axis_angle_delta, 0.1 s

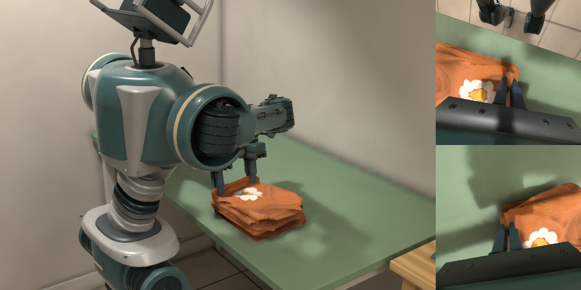R 448 107 872, -3 -18 -98, 2 -98 18, 7. L 313 104 872, 3 -18 -98, 1 98 -18, 8. Base. Camera -560 -1031 1579, 57 74 -36, 79 -61 -1

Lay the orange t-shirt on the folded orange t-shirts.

right position: 0.0 0.4 0.2; rotation: 0.84 -0.04 -0.54 0.9; gripper: 3.6
left position: 0.1 0.3 0.2; rotation: 0.53 0.24 0.82 0.6; gripper: 3.5
base: 0.0 0.0 0.0
